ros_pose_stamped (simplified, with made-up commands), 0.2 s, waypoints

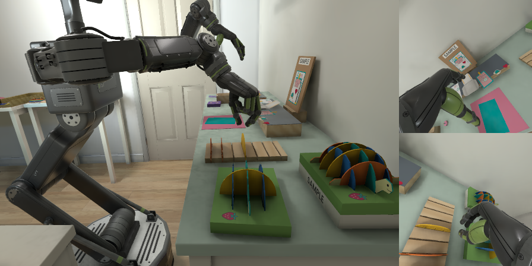R 596 -256 126, 0 0 -100, 95 -31 0, 10, tips 15 34 125, 23 60 125, 6 59 125, -10 40 66, -22 39 60. L 575 133 286, 0 0 -100, -100 0 0, 96, tips 15 12 123, 21 -106 124, 4 -106 125, -13 -107 122, -28 -104 102. Camera 525 -885 312, -8 94 -33, 100 7 -7
right_pose: {position: {x: 0.5964, y: -0.2564, z: 0.1260}, orientation: {x: -0.809, y: -0.588, z: 0.002, w: 0.002}}
right_gripper: {position: 0.0104}
right_thumb: {thumb_x: 0.0150, thumb_y: 0.0341, thumb_z: 0.1247}
right_index: {index_x: 0.0233, index_y: 0.0596, index_z: 0.1255}
right_middle: {middle_x: 0.0061, middle_y: 0.0595, middle_z: 0.1254}
right_ring: {ring_x: -0.0096, ring_y: 0.0402, ring_z: 0.0657}
right_little: {little_x: -0.0216, little_y: 0.0386, little_z: 0.0595}
left_pose: {position: {x: 0.5750, y: 0.1335, z: 0.2856}, orientation: {x: 0.707, y: -0.707, z: -0.001, w: 0.000}}
left_gripper: {position: 0.0960}
left_thumb: {thumb_x: 0.0150, thumb_y: 0.0120, thumb_z: 0.1231}
left_index: {index_x: 0.0211, index_y: -0.1056, index_z: 0.1242}
left_middle: {middle_x: 0.0040, middle_y: -0.1062, middle_z: 0.1253}
left_ring: {ring_x: -0.0126, ring_y: -0.1069, ring_z: 0.1215}
left_little: {little_x: -0.0281, little_y: -0.1044, little_z: 0.1022}

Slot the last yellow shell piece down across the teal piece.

right_pose: {position: {x: 0.5991, y: -0.2317, z: 0.1197}, orientation: {x: -0.760, y: -0.650, z: 0.002, w: 0.002}}
right_gripper: {position: 0.0110}
right_thumb: {thumb_x: 0.0149, thumb_y: 0.0342, thumb_z: 0.1247}
right_index: {index_x: 0.0233, index_y: 0.0597, index_z: 0.1255}
right_ring: {ring_x: -0.0098, ring_y: 0.0400, ring_z: 0.0650}
right_little: {little_x: -0.0214, little_y: 0.0386, little_z: 0.0596}
left_pose: {position: {x: 0.5749, y: 0.1335, z: 0.2856}, orientation: {x: 0.707, y: -0.707, z: -0.002, w: 0.000}}
